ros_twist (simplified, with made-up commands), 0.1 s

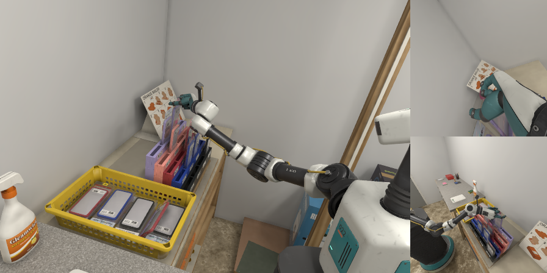R 545 -761 1207, 91 -31 -28, -30 -95 8, 44, tips 13 15 125, 21 42 63, 3 104 126, -10 38 59, -21 38 54. Base. Camera 459 441 1650, -6 -89 -45, -99 0 13

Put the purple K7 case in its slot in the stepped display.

twist: {linear: {x: -0.009, y: 0.006, z: -0.021}, angular: {x: 0.00, y: 0.00, z: 0.04}}
gripper: {position: 0.029}
thumb: {thumb_x: 0.000, thumb_y: 0.000, thumb_z: 0.000}
index: {index_x: 0.000, index_y: 0.000, index_z: 0.000}
middle: {middle_x: 0.000, middle_y: 0.000, middle_z: 0.000}
ring: {ring_x: 0.000, ring_y: 0.000, ring_z: 0.000}
little: {little_x: 0.000, little_y: 0.000, little_z: 0.000}
cmd_vel: {linear: {x: 0.000, y: 0.000}, angular: {z: 0.00}}
